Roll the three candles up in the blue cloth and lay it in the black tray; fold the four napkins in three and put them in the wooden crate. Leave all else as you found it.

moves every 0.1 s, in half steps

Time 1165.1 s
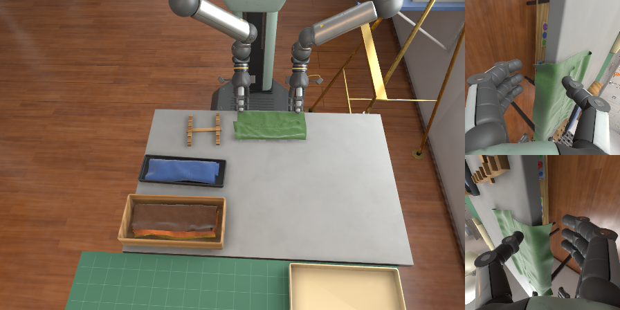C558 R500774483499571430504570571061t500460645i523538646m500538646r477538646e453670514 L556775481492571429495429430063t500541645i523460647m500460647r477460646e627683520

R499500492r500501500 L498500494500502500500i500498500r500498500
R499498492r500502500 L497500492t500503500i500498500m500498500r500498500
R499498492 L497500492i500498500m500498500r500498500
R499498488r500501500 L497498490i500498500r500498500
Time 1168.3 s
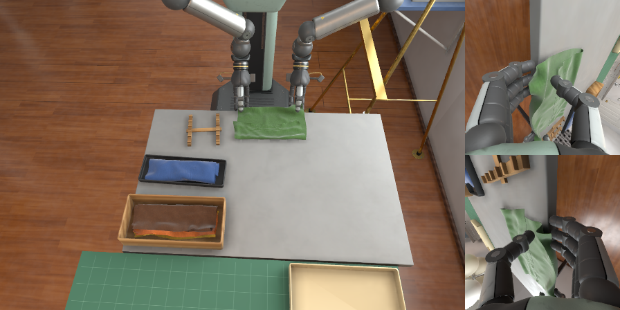C558 R500769480499574433505567574025t500478645i523520646m500521646r477520646e447665516 L555769479492574434495433426024t500522645i523480646m500480647r477480646e627677520

Ri500499500m500499500r500499500 Lt500490497i500505499m500506499r500505499
Lt500501501i500500501m500500501r500500501
Rm500499500 Lt500501501i500500501m500500501r500500501
Rt500501500i500499500r500499500 Lt500498500i500502500m500502500r500502500
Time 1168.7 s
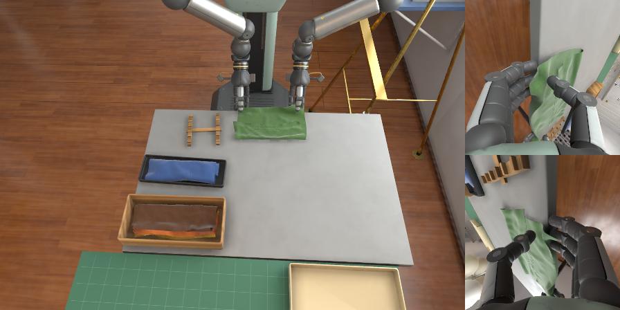C558 R500769480499574433505567574022t500480645i523519646m500520646r477519646e447665516 L555769479492574434495433426016t500517644i523483647m500483647r477482646e627678520

R500498504t500505500i500496500m500496500r500496500 Lt500491497i500506498m500506498r500506498
R500500506m500496500 L498500504t500502501i500501500m500501500r500501500
Rt500505500i500495500m500496500r500496500 Lt500501502i500503501m500503501r500503501
Rt500505500i500495500m500496500r500495500 Lt500500502i500503501m500503501
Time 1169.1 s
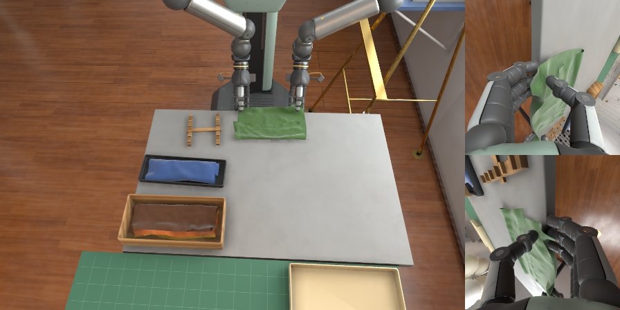C558 R500769480499574433505567574013t500485645i523514646m500515646r477515646e448665516 L555769479492574434495433426010t500515644i523486647m500487647r477486647e627678520

Rt500505500i500495500m500496500 Li500504500m500505500r500504500
Rt500505500i500495500m500496500r500495500 Lt500496501i500505500m500506500r500505500
Rt500505500i500495500m500496500r500495500 Lt500496501i500505500m500505500r500505500
Rt500505500i500501500m500496500r500495500 Lt500496500i500505500m500505500r500505500
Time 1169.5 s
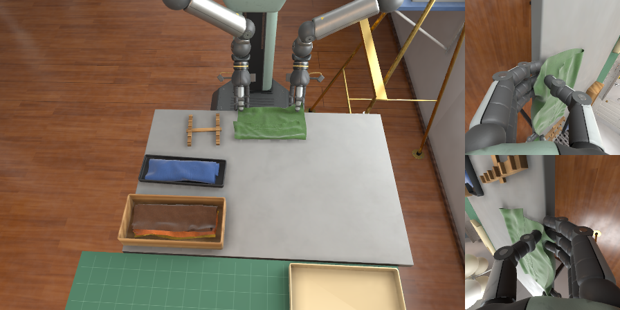C558 R500769480499574433505567574003t500490645i523510647m500511646r477509647e448665516 L555769479492574434495433426001t500511645i523492647m500493647r477491647e627678520

Rt500505500i500501500m500496500r500495500 Lt500495500i500505500m500506500r500505500
Rt500505500m500495500r500495500 Lt500494500i500505500m500506500r500505500
Rt500505500m500495500r500495500 Li500505500m500507499r500505500
Rt500506500m500499500r500495500 Lt500498499i500505500m500503499r500506500
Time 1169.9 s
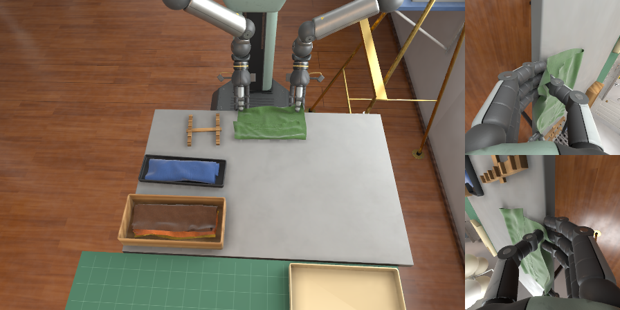C558 R500769480499574433505567574000t500493646i523511647m500510648r477505647e448665516 L555769479492574434495433426000t500510647i523497647m500494649r477496647e627678520

Rt500504498i500498499m500496498r500499499 Lt500490495i500504498m500509496r500504498
Rt500508496i500495498m500493497r500497498 Lt500483492i500506497m500512495r500506497
Ri500495499r500498499 Lt500479490i500507496m500515494r500507496
Rm500492498 Lm500515494
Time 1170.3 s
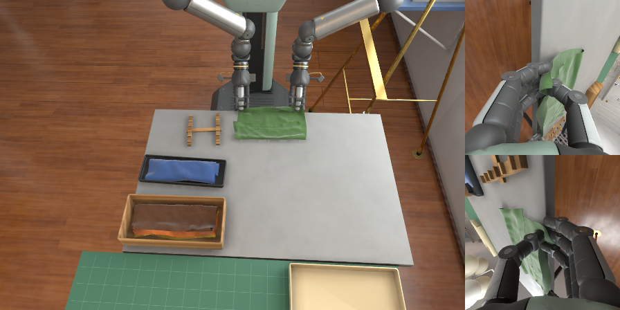C558 R500769480499574433505567574000t500495646i523510647m500511648r477501646e448665516 L555769479492574434495433426000t500505645i523504644m500491650r477504644e627678520

Lt500483491
hold
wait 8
R500496500
L498496502
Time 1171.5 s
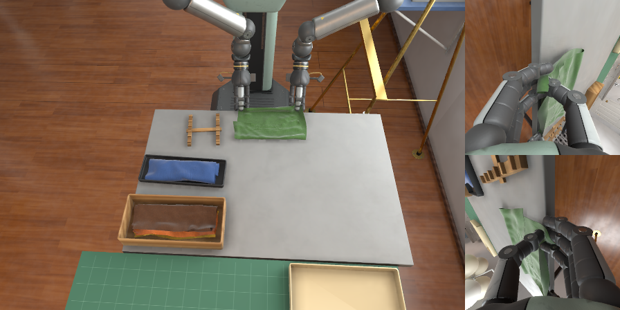C558 R500769480499575433505567574000t500495646i523510647m500511648r477501646e448665516 L555769479492574434495433426000t500504644i523506643m500490650r477505643e627678520

R498492502 L498492502
R498490502500498500500 L498490502502500500500
R500490502 L498490502
R500490502502500500500t500508496i500498499r500499499 L500490502502498500500
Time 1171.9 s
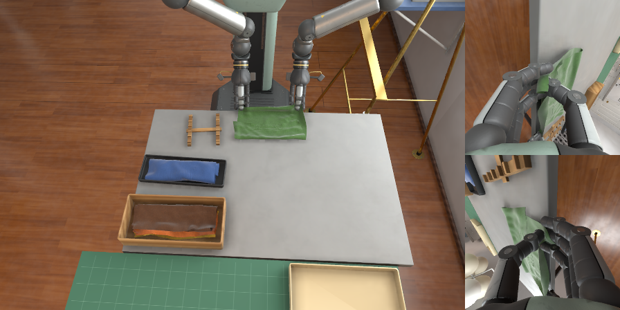C558 R500767480499575434505566575000t500495646i523506646m500511648r477501646e447664516 L555767479492575434495434425000t500504644i523506643m500490650r477505643e627677520

R500486500506500500500t500509496i500498499m500491497r500498499 L500486500504500502500
R498484496508500499500t500510495i500498499 L498484496508502503500
R497480490510498497500i500498499r500498499 L499482490512502503500
R497478486514498497500t500511494m500490496r500498499 L501480488514502503500
